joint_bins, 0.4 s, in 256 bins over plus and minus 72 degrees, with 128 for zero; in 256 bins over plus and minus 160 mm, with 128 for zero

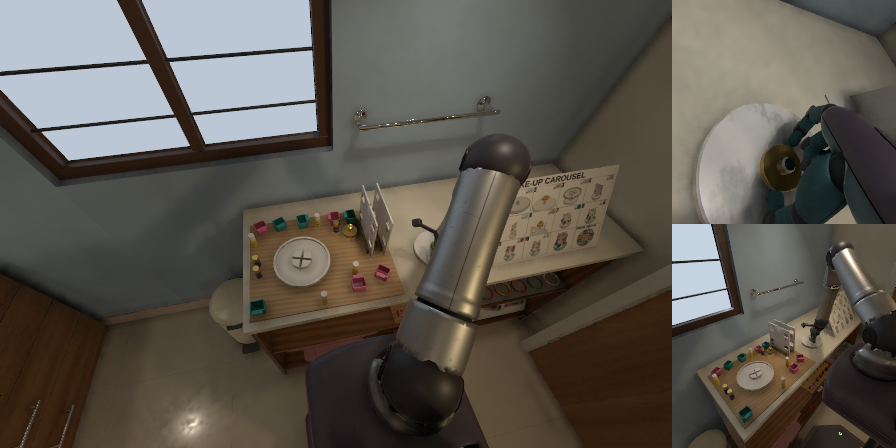R joints 37 61 -2 101 11 -18 -1, 473 -328 20, 0 2 -100, 68 -74 -1, 33, tips 15 14 110, 16 79 110, 6 45 63, -10 42 57, -22 41 51. Torso joints 795. Base. Head -11 52. Camera 16 137 853, 60 -12 -79, -20 -98 0

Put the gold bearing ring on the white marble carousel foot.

127 123 127 131 128 131 128 101 130 129 126 129 127 128 128 127 133 128 127 132 128 127 130 128 128 128 128 128 128
